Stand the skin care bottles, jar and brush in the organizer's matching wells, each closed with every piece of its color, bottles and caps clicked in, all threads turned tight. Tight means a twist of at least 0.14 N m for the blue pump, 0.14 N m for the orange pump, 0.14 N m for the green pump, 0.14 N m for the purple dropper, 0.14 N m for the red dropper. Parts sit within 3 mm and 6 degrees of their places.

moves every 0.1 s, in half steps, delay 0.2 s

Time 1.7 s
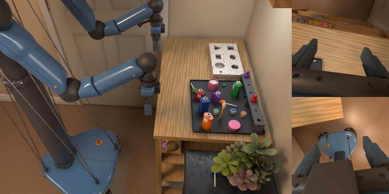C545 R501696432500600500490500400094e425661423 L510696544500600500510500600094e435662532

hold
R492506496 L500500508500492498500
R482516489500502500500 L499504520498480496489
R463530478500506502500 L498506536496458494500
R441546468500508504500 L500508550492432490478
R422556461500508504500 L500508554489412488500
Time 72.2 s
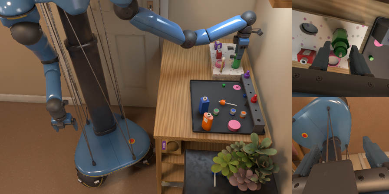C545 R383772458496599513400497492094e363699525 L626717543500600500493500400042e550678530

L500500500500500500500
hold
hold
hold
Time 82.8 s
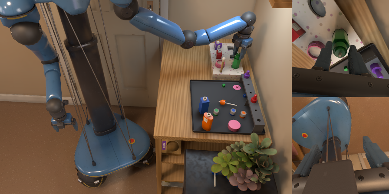C545 R383772458496599513400497492094e363699525 L626718542500600500576500435036e549679530

L500498500500384500500
L500498500500384500500
L500500500500384500500
L498500500500384500500
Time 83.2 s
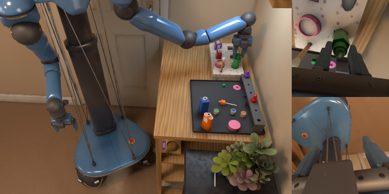C545 R383772458496599513400497492094e363699525 L626718542500600500598500519036e549679530

L498500500498384500500
L500498500498384500500
L500498500500384500500
L500500500500384502500
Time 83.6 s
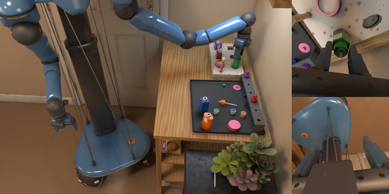C545 R383772458496599513400497492094e363699525 L626718542501600499546500589036e549679530

L500500500500384502500
L500498500500382500500
L500500500500382500500
L500500500500384500500
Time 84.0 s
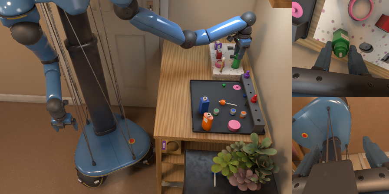C545 R383772458496599513400497492094e363699525 L626718542500600500459500591036e550679530

L500498500500384500500
L498498500500384500500
L500500500500384500500
L500500500500384500500
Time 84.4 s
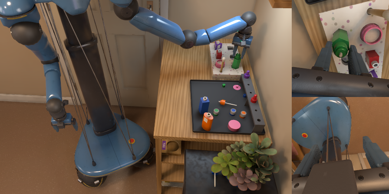C545 R383772458496599513400497492094e363699525 L626718542500600500407500536036e550678530

L500498500500384498500
L500498500500384498500
L500500500500384500483
L500500500498384500500
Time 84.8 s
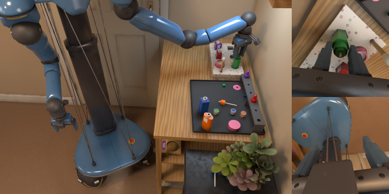C545 R383772458496599513400497492094e363699525 L626718542501600500420500440036e549679530

L500500500498392500500
L498500500500434500500
L498498500500478500500
hold
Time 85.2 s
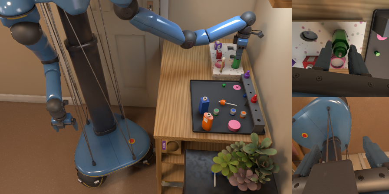C545 R383772458496599513400497492094e363699525 L626718542501600499483499401034e549679531

hold
hold
L498498500500500502490
hold
hold
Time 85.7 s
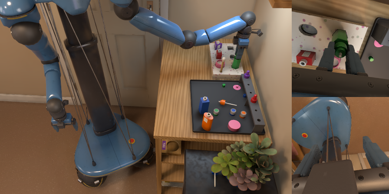C545 R383772458496599513400497492094e363699525 L626718543501600499493499400027e549679531

L498500500500550500500
L498502500500600500500
L500502500502614500500
L500502500502616500500
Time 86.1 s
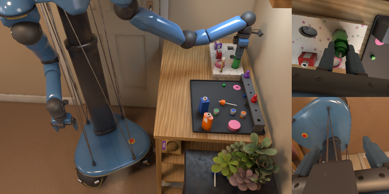C545 R383772458496599513400497492094e363699525 L626718543500600499467499406027e549679531

L500502500500616498500
L500502500500616498500
L500502500502616498500
L500502500502618498500
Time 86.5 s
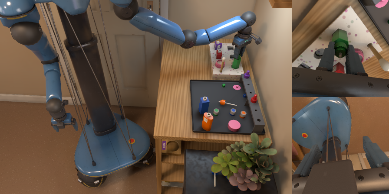C545 R383772458496599513400497492094e363699525 L626718542500600499406500466027e550678531

L500502500500616498500
L500502500500616498500
L500502500500616498500
L500502500500616498500
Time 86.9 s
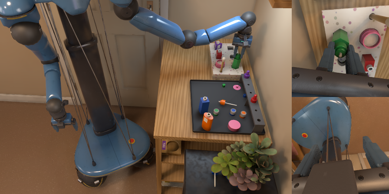C545 R383772458496599513400497492094e363699525 L626718542500600500415500553027e549679530

L500502500500618498500
L502502500500618500500
L502502500500616500500
L502502500500616498500
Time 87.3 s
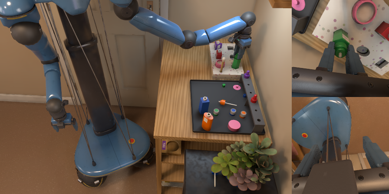C545 R383772458496599513400497492094e363699525 L626718543500600500477500597027e549679530

L502502500500616500500
L500502500500616500500
L500502498500618500500
L500502498500618500500
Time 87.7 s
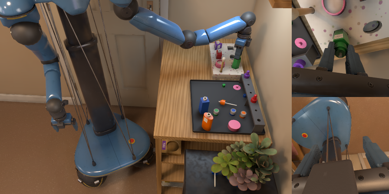C545 R383772458496599513400497492094e363699525 L626718543500600500562500579027e549679530

L500502498500616500500
L500502498500616500500
L500502498500616500500
L500502498500616500510
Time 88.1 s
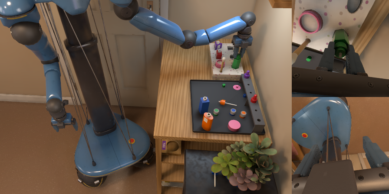C545 R383772458496599513400497492094e363699525 L626718543500600500600500501027e549679530

L500502498500616500509
L500502498500610500500
L500502500500568500500
hold
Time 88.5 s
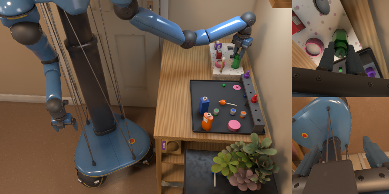C545 R383772458496599513400497492094e363699525 L626719543500600500563500423031e549679530

hold
L500498500500500498500
hold
hold
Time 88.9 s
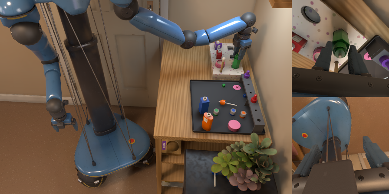C545 R383772458496599513400497492094e363699525 L626719542500600500538500407036e549679530

hold
L500498500500452500500
L500498500498402502500
L500498500498386500500
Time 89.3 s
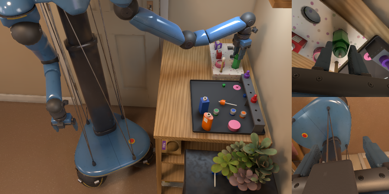C545 R383772458496599513400497492094e363699525 L626719542501600500542500409036e549679530

L500500500500386500500
L498500500500386502500
L500498500500386500500
L500500500500386500500
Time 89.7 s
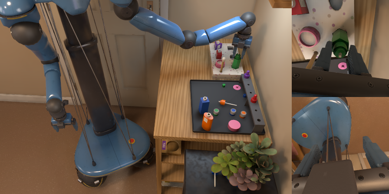C545 R383772458496599513400497492094e363699525 L626719542500600500596500474036e549679530

L500500500500384500500
L500498500500384500500
L500498500500386500500
L498500500498386500500
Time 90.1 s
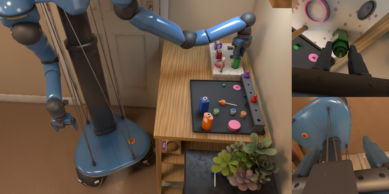C545 R383772458496599513400497492094e363699525 L626719543501600500581500558036e549679530

L500500500498386500500
L500500500500386502500
L500498500500386502500
L500498500500384500500
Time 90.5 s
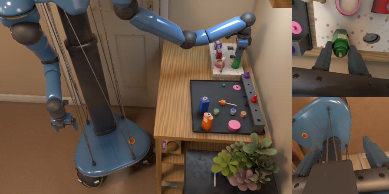C545 R383772458496599513400497492094e363699525 L626719543500600500496500600036e549679530

L500500500500384500483
L498500500500386500500
L500498500500394500500
L500500500500434500500
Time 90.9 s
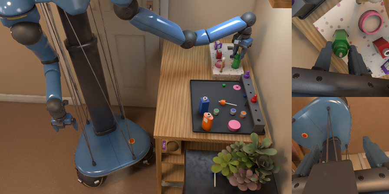C545 R383772458496599513400497492094e363699525 L626719543500600500427500568036e549679530

L500500500500478498500
hold
hold
hold
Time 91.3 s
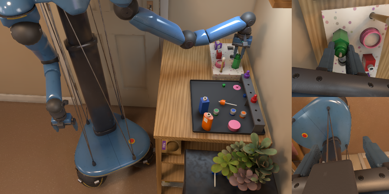C545 R383772458496599513400497492094e363699525 L626719543500600500406500534027e549679530

hold
L500500500500548500500
L500502500500598500500
L500502500500614500500
L500502500500614500500
L500502500500614500500
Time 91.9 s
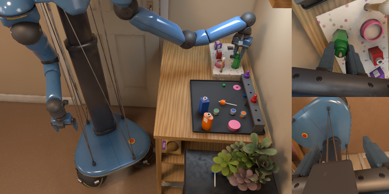C545 R383772458496599513400497492094e363699525 L626719543500600500425500566027e549679530

L500502500500616500500
L500500500500616500500
L500500500500614500500
L500500500500614500500
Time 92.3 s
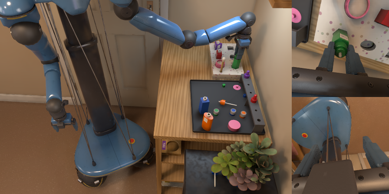C545 R383772458496599513400497492094e363699525 L626719543500600500515500599027e549679530

L500500500500614500500
L500500500500614500500
L500500500500616498500
L500500500500616498500
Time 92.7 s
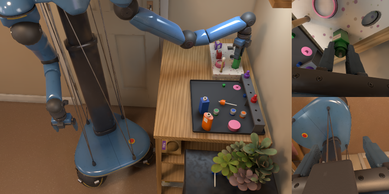C545 R383772458496599513400497492094e363699525 L626719543500600500585500552027e549679530

L500500500500616500500
L500500500500618500500
L500500498500618498500
L500500498500618498500
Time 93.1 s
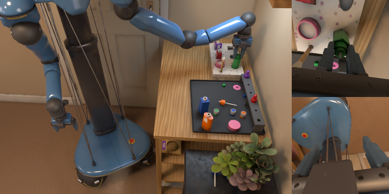C545 R383772458496599513400497492094e363699525 L626719543500600499595500468028e549679531

L500500500500610498500
L500500500500568498500
L500500500500526500500
hold
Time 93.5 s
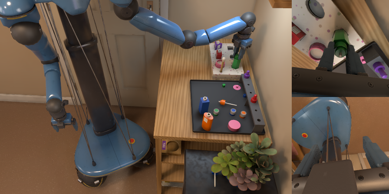C545 R383772458496599513400497492094e363699525 L626719543500600500547500412028e549679530

L500500500500502500500
L500500500500502500512
hold
hold
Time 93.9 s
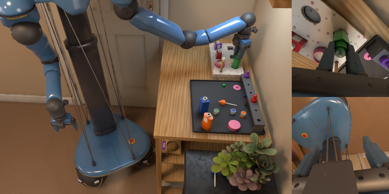C545 R383772458496599513400497492094e363699525 L626719543500600500538500407027e549679530

hold
L500496500500500498500
L500486500500500496500
L500476498502500492500
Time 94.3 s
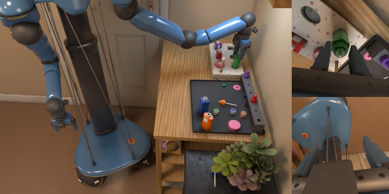C545 R383772458496599513400497492094e363699525 L626719543500600500537500407039e549679530

L496464492503502484500
L491456484503502474500
L479460473505504466500
L470466461508504462500
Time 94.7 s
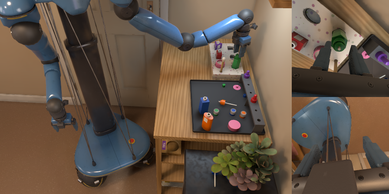C545 R383772458496599513400497492094e363699525 L625711541513599501536496407039e545685529

L460472450508506458500
L454476442506508452504
L447482434508508444500
L439484423511508440506
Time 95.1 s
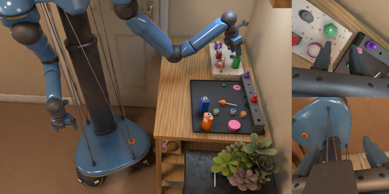C545 R383772458496599513400497492094e363699525 L618705532540591505531491405039e533697524

L430486415509508440500
L424488413509508440508
L420488411508506448500
L418490408506504458500
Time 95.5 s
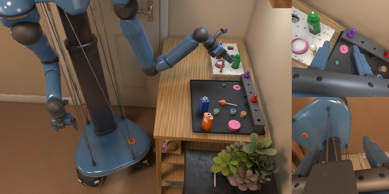C545 R383772458496599513400497492094e363699525 L604702515576564506520486403048e502713517

L416496408501504474500
L414500408496504490500
L412502406496502506500
L412508406497502518500
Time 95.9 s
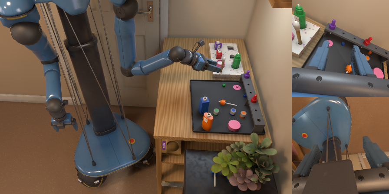C545 R383772458496599513400497492094e363699525 L584700495591542505513484402048e471717521

L414514406499502526500
L420518409503502528500
L433528417507502528500
L455536432511500526500
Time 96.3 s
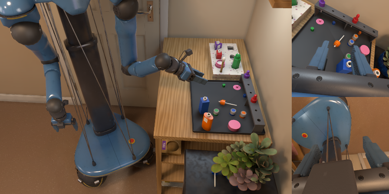C545 R383772458496599513400497492094e363699525 L564701475584554503514485402048e472717523

L484544455513500525500
L509548476513500523500
L522540493507500514500
L522528501504500506500
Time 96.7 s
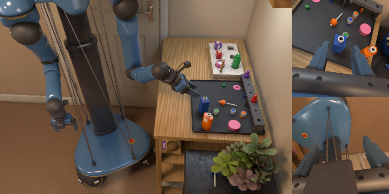C545 R383772458496599513400497492094e363699525 L558711462572569510515498401048e481716512

L512514503
hold
hold
L510508502
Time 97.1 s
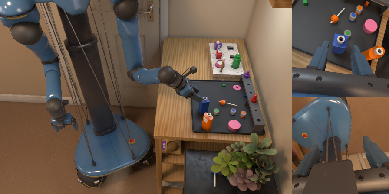C545 R383772458496599513400497492094e363699525 L561715462570571511516500401048e481716511

L520518503
L524526503
L526528503
L526524505
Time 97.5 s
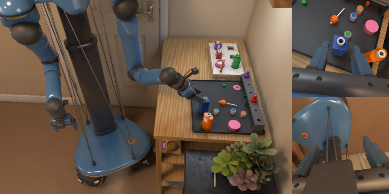C545 R383772458496599513400497492094e363699525 L564718463570571511516500401048e481716512

L522520503
L518518503
L516516503498502500479
hold
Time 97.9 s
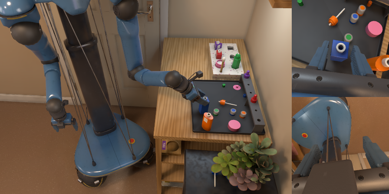C545 R383772458496599513400497492094e363699525 L569724463570571511516500401048e482716512

L502502502500500500500
hold
hold
hold
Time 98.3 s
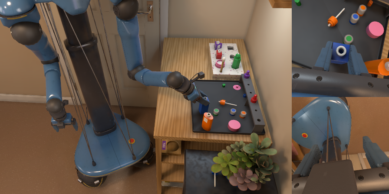C545 R383772458496599513400497492094e363699525 L570725464570571510515499401035e482716513

L500498500
L500482500500500500490
L500462500500498498500
L502432504496494494500
L506406510494490490500
L513388523492486490500
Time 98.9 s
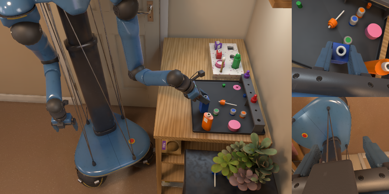C545 R383772458496599513400497492094e363699525 L571721464570570510515499401035e483716511

L518386537494482490500
L528396555494478490500
L537414574496476490500
L544436592498474492500
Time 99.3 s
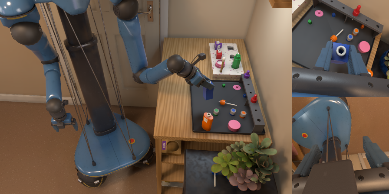C545 R383772458496599513400497492094e363699525 L573698469574566514525493403034e491714503

L550456604498472492500
L553476616498470492500
L557490624500468494500
L559496627500464496500
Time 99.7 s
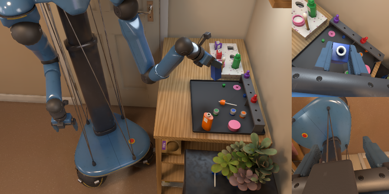C545 R383772458496599513400497492094e363699525 L583683488574562527543488411034e502711500

L559498627500464496500
L557502626500464496500
L555502626498462498500
L555500626498462500500
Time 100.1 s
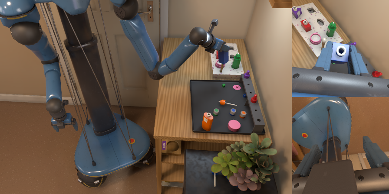C545 R383772458496599513400497492094e363699525 L598681519565559548567485427034e513708508

L557502624498464502500
L557502622498466504500
L555502622498466504500
L555508622496468506500
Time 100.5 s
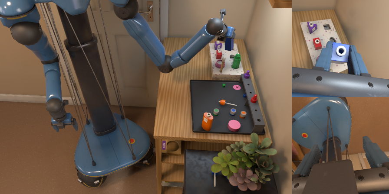C545 R383772458496599513400497492094e363699525 L609682544551560561583485446034e524703514

L555516620496470508500
L551534610496474508500
L544552598496476508500
L535574578496480508500
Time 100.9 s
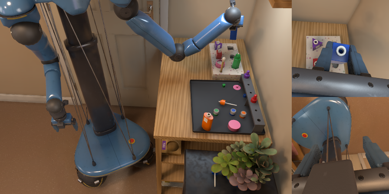C545 R383772458496599513400497492094e363699525 L621683571530564570595488470034e539692524

L528592557494484510500
L517596533494486510500
L507590514496490508500
L502570504496496506500
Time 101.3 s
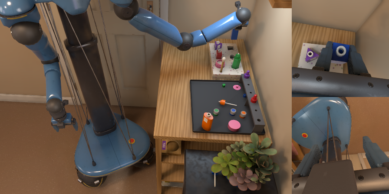C545 R383772458496599513400497492094e363699525 L630701591512569571599496488034e548680534

L500544498498498504500
L498520496
hold
hold
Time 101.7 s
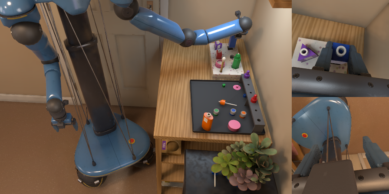C545 R383772458496599513400497492094e363699525 L631714592506571570600500492035e549678534

hold
L498510500
L498518500500502500500
L498522502
